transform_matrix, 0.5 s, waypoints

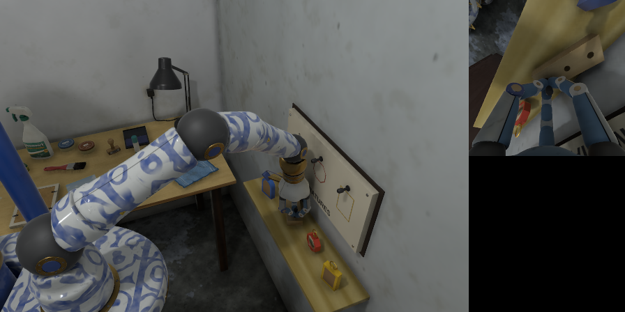R 579 295 42, 9 3 -100, 92 38 10, 0, tips 0 -6 145, 8 5 147, -8 4 147. Base. Camera 395 -403 820, 1 79 -62, 100 -5 -4
matrix: -0.380 0.920 0.093 0.579 0.925 0.379 0.028 0.295 -0.010 0.097 -0.995 0.042; gripper: 0.000; thumb: 0.000 -0.006 0.145; index: 0.008 0.005 0.147; middle: -0.008 0.004 0.147
base: 0.000 0.000 0.000

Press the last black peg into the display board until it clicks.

matrix: -0.389 0.892 0.229 0.566 0.921 0.374 0.110 0.300 0.013 0.254 -0.967 0.084; gripper: 0.027; thumb: 0.000 0.014 0.132; index: -0.022 -0.012 0.121; middle: 0.022 -0.012 0.121
